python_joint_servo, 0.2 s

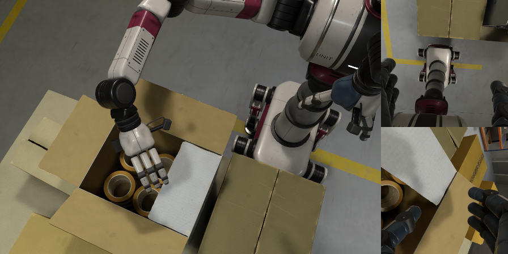R joints 130 59 42 73 -29 -55 -59, 643 -403 367, 48 55 -68, 45 51 73, 65, tips 0 -43 145, 23 41 146, 0 41 146, -23 41 146. L joints 139 7 82 81 138 97 -16, 387 -44 515, 0 0 -100, 0 -100 0, 126, tips 0 76 145, 23 -74 147, 0 -74 147, -23 -74 147. Torso joints 328. Camera 805 -236 1196, -36 -14 -92, -38 93 0
right.servo_j([2.276, 1.035, 0.738, 1.268, -0.507, -0.956, -1.024])
right.gripper.move(0.065)
right.move_thumb(0.000, -0.043, 0.145)
right.move_index(0.023, 0.041, 0.146)
right.move_middle(0.000, 0.041, 0.146)
right.move_ring(-0.023, 0.041, 0.146)
left.servo_j([2.422, 0.114, 1.437, 1.411, 2.407, 1.685, -0.281])
left.gripper.move(0.126)
left.move_thumb(0.000, 0.076, 0.145)
left.move_index(0.023, -0.074, 0.147)
left.move_middle(0.000, -0.074, 0.147)
left.move_ring(-0.023, -0.074, 0.147)
torso.move(0.328)

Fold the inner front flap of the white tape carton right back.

right.servo_j([2.231, 1.048, 0.730, 1.311, -0.504, -0.888, -1.047])
right.gripper.move(0.066)
right.move_thumb(0.000, -0.042, 0.145)
